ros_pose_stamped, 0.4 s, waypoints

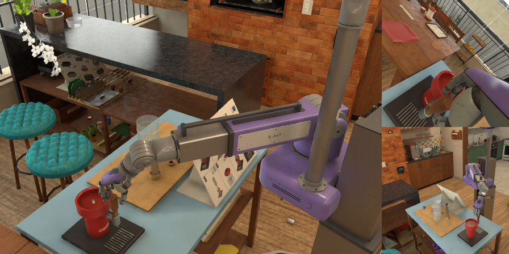R 401 625 221, -1 -1 -100, 88 48 -2, 41, tips 15 21 122, 22 77 123, 4 76 122, -12 74 120, -27 73 108. Base. Camera -422 1083 1096, 60 -59 -54, -70 -72 1
pose: {position: {x: 0.4006, y: 0.6253, z: 0.2206}, orientation: {x: -0.511, y: -0.860, z: 0.010, w: 0.002}}
gripper: {position: 0.0406}
thumb: {thumb_x: 0.0149, thumb_y: 0.0210, thumb_z: 0.1220}
index: {index_x: 0.0217, index_y: 0.0772, index_z: 0.1227}
middle: {middle_x: 0.0042, middle_y: 0.0760, middle_z: 0.1225}
ring: {ring_x: -0.0125, ring_y: 0.0738, ring_z: 0.1198}
little: {little_x: -0.0272, little_y: 0.0729, little_z: 0.1076}
base: {forward: 0.0000, left: 0.0000, turn_left: 0.000}

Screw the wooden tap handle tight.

pose: {position: {x: 0.4020, y: 0.6239, z: 0.2206}, orientation: {x: -0.134, y: -0.991, z: 0.003, w: 0.003}}
gripper: {position: 0.0384}
thumb: {thumb_x: 0.0151, thumb_y: 0.0206, thumb_z: 0.1216}
index: {index_x: 0.0215, index_y: 0.0752, index_z: 0.1224}
middle: {middle_x: 0.0042, middle_y: 0.0739, middle_z: 0.1225}
ring: {ring_x: -0.0125, ring_y: 0.0748, ring_z: 0.1198}
little: {little_x: -0.0277, little_y: 0.0759, little_z: 0.1076}
base: {forward: 0.0009, left: -0.0004, turn_left: 0.000}
